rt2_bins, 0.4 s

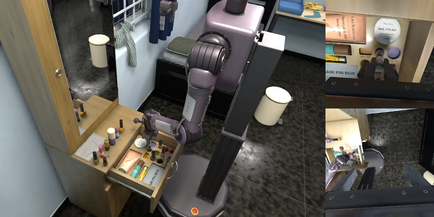R 392 -210 1241, 0 0 -100, 0 -100 0, 110. L 309 103 658, 0 0 -100, 0 -100 0, 17. Base. Camera -35 886 1730, 25 -69 -68, -91 -41 8

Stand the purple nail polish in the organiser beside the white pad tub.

0 128 128 128 128 128 128 0 127 128 127 131 129 130 227 128 128 128
